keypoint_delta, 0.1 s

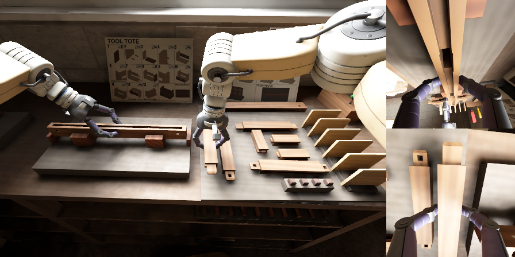R 55 431 354, -2 100 0, -100 -2 0, 29, tips 0 -26 145, 0 20 145. L -269 401 406, 59 80 4, 5 -9 99, 25, tips 0 20 146, 0 -22 146. Base. Head -8 44. Camera 501, 0 70 71, 100 0 0

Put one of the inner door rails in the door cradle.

R515476489444502503475490498t500532485i500456473 L499499500502496537498503463t500524500i500476500 B500500500
